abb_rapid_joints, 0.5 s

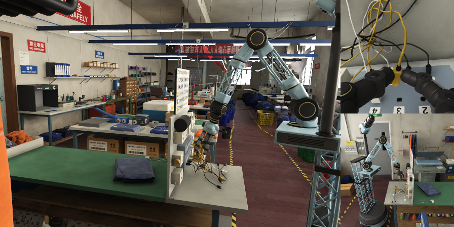R joints -20 32 0 128 -54 7 -23, 605 172 241, 28 0 -96, -11 99 -4, 8, tips 0 -16 175, 30 95 176, 0 15 177, -30 94 176. Torso joints 709. Base. Camera 7 1655 702, 50 -85 -15, -86 -51 3
MoveAbsJ [-20.4,32.4,-0.1,128.1,-54.4,7.1,-22.8], vmax, fine, tool0;
g_MoveTo 7.5;
Set_thumb [0.0,-16.2,174.9];
Set_index [30.3,95.2,176.0];
Set_middle [0.0,14.6,176.6];
Set_ring [-30.3,94.3,175.9];
Set_torso [709.2];
Set_base [0.0,0.0,0.0];

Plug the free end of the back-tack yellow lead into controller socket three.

MoveAbsJ [-2.0,34.1,16.0,124.2,-49.7,9.8,-53.5], vmax, fine, tool0;
g_MoveTo 0.0;
Set_thumb [0.0,3.2,165.3];
Set_index [30.3,94.9,176.2];
Set_middle [0.0,-16.4,159.6];
